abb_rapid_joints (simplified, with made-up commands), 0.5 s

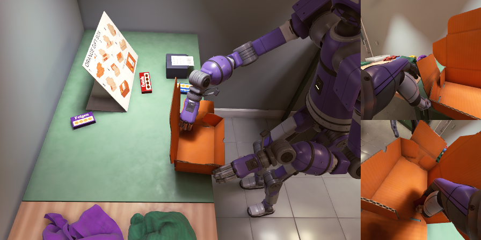R joints 60 16 -46 74 51 -63 -30, 542 -15 826, 3 -8 -100, 46 89 -6, 0, tips 16 40 123, 19 53 125, 4 48 122, -11 46 119. L joints 2 19 0 123 -4 -42 57, 460 243 891, 55 -26 -79, -77 -52 -37, 70, tips 14 -5 124, 21 -89 125, 4 -90 125, -13 -90 122. Torso joints 478. Base. Camera 729 719 1773, -13 -63 -77, -99 12 6
T_ROB_R: MoveAbsJ [60.1,15.9,-46.5,74.2,50.7,-63.2,-29.7], v10, fine, tool0;
T_ROB_R: g_MoveTo 0.0;
T_ROB_R: Set_thumb [16.2,39.7,123.5];
T_ROB_R: Set_index [19.3,53.1,125.4];
T_ROB_R: Set_middle [4.0,47.9,122.3];
T_ROB_R: Set_ring [-11.3,45.9,119.0];
T_ROB_L: MoveAbsJ [2.0,19.1,0.4,123.4,-4.3,-41.6,57.1], v10, fine, tool0;
T_ROB_L: g_MoveTo 69.8;
T_ROB_L: Set_thumb [14.4,-4.5,124.5];
T_ROB_L: Set_index [21.4,-89.1,125.4];
T_ROB_L: Set_middle [4.3,-89.6,125.1];
T_ROB_L: Set_ring [-12.5,-90.3,121.8];
Set_torso [478.1];
Set_base [0.0,0.0,0.0];

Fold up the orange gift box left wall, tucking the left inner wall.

T_ROB_R: MoveAbsJ [59.3,14.7,-45.7,68.5,54.9,-62.7,-32.6], v50, fine, tool0;
T_ROB_R: g_MoveTo 0.5;
T_ROB_R: Set_thumb [20.0,73.7,104.1];
T_ROB_R: Set_index [19.5,31.5,114.7];
T_ROB_R: Set_middle [4.9,40.1,119.2];
T_ROB_R: Set_ring [-11.8,46.9,119.5];
T_ROB_L: MoveAbsJ [1.9,17.8,0.6,123.2,-5.7,-41.0,57.3], v20, fine, tool0;
T_ROB_L: Set_thumb [14.5,-4.2,124.5];
T_ROB_L: Set_index [21.3,-88.6,125.8];
T_ROB_L: Set_middle [4.3,-89.8,125.1];
T_ROB_L: Set_ring [-12.5,-90.0,121.9];
Set_base [0.0,-0.2,0.0];
